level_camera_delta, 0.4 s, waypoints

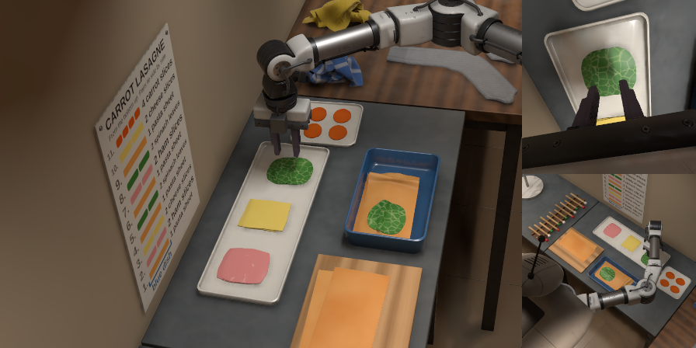R -41 1111 1395, 3 100 1, 97 -2 -24, 30. Base. Camera 1980, -6 64 76, 100 9 0

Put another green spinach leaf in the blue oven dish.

R503548500500497500500 B499500500
